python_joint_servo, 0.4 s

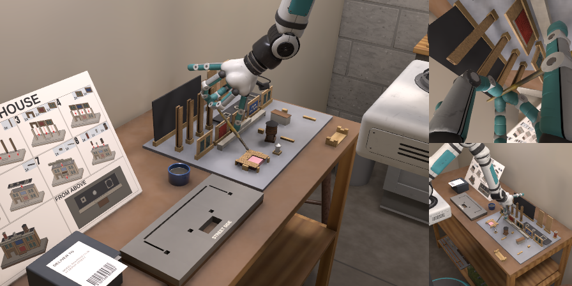R joints 17 42 121 126 32 124, 627 -58 135, 65 25 -72, -18 97 17, 3, tips 0 -8 132, 100 -32 140, 6 8 133, -6 8 133, -100 -33 140. Torso joints 865. Base. Camera -16 952 690, 45 -74 -49, -84 -54 4
arm.servo_j([0.294, 0.725, 2.115, 2.200, 0.559, 2.171])
arm.gripper.move(0.003)
arm.move_thumb(0.000, -0.008, 0.132)
arm.move_index(0.100, -0.032, 0.140)
arm.move_middle(0.006, 0.008, 0.133)
arm.move_ring(-0.006, 0.008, 0.133)
arm.move_little(-0.100, -0.033, 0.140)
torso.move(0.865)
base.move(0.000, 0.000, 0.000)

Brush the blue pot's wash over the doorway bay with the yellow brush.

arm.servo_j([0.297, 0.723, 2.123, 2.202, 0.563, 2.164])
arm.gripper.move(0.000)
arm.move_thumb(0.000, -0.001, 0.127)
arm.move_middle(0.000, 0.001, 0.126)
arm.move_ring(-0.003, 0.003, 0.130)
arm.move_little(-0.100, -0.032, 0.140)
